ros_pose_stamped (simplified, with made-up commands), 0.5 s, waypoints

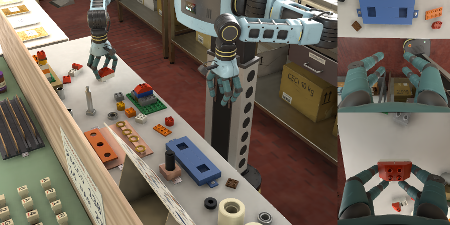R 414 -245 69, 1 -1 -100, 100 -1 1, 58, tips 19 -35 131, 19 39 131, -19 18 129, -19 -19 129. L 380 340 195, 0 0 -100, -25 -97 0, 40, tips 19 28 131, 19 -28 131, -19 -28 131, -19 28 131. Base. Camera 1261 1021 899, -57 -60 -57, -71 70 -2
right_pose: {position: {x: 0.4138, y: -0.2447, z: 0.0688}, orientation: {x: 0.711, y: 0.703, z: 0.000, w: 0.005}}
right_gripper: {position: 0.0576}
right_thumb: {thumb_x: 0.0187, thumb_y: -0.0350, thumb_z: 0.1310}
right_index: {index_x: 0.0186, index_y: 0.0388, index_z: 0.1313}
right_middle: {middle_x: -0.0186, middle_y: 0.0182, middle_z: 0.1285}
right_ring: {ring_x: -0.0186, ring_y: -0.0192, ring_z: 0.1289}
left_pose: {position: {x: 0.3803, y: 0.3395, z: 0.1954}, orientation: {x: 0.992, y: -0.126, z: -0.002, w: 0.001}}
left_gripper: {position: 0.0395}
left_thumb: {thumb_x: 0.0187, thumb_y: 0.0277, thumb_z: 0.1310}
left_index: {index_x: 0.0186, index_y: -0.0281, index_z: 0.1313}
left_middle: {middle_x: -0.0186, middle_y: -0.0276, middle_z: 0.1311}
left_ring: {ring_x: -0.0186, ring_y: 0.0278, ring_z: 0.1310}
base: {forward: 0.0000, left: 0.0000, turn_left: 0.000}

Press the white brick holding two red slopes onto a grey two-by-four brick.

right_pose: {position: {x: 0.3696, y: -0.1381, z: 0.0687}, orientation: {x: 0.778, y: 0.628, z: 0.001, w: -0.001}}
right_gripper: {position: 0.0421}
right_thumb: {thumb_x: 0.0187, thumb_y: -0.0195, thumb_z: 0.1280}
right_index: {index_x: 0.0186, index_y: 0.0138, index_z: 0.1263}
right_middle: {middle_x: -0.0186, middle_y: 0.0159, middle_z: 0.1277}
right_ring: {ring_x: -0.0186, ring_y: -0.0169, ring_z: 0.1281}
left_pose: {position: {x: 0.3809, y: 0.3393, z: 0.1956}, orientation: {x: 0.992, y: -0.126, z: -0.001, w: 0.001}}
left_gripper: {position: 0.0393}
left_index: {index_x: 0.0186, index_y: -0.0278, index_z: 0.1313}
left_middle: {middle_x: -0.0186, middle_y: -0.0277, middle_z: 0.1310}
left_ring: {ring_x: -0.0186, ring_y: 0.0275, ring_z: 0.1304}
base: {forward: 0.0001, left: 0.0000, turn_left: 0.000}
